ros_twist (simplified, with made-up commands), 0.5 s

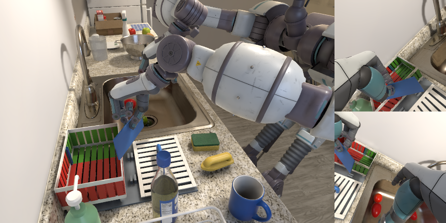R 668 -71 1127, -1 0 -100, 94 -34 0, 68, tips 21 -2 153, 21 118 155, 9 54 93. L 830 115 1104, 12 -2 -99, -88 46 -12, 0, tips 21 -48 152, 26 -64 155, 9 -56 79. Base. Camera 933 648 1496, -32 -77 -55, -92 39 -1

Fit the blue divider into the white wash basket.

right_twist: {linear: {x: 0.000, y: 0.000, z: 0.000}, angular: {x: 0.00, y: 0.00, z: 0.00}}
right_gripper: {position: 0.068}
right_thumb: {thumb_x: 0.000, thumb_y: 0.000, thumb_z: 0.000}
right_index: {index_x: 0.000, index_y: 0.000, index_z: 0.000}
right_middle: {middle_x: 0.000, middle_y: 0.000, middle_z: 0.000}
left_twist: {linear: {x: 0.060, y: -0.035, z: 0.038}, angular: {x: 0.07, y: 0.03, z: -0.69}}
left_gripper: {position: 0.000}
left_thumb: {thumb_x: 0.002, thumb_y: 0.000, thumb_z: 0.000}
left_index: {index_x: 0.000, index_y: -0.001, index_z: 0.002}
left_middle: {middle_x: 0.000, middle_y: 0.000, middle_z: 0.000}
cmd_vel: {linear: {x: 0.000, y: 0.000}, angular: {z: 0.000}}
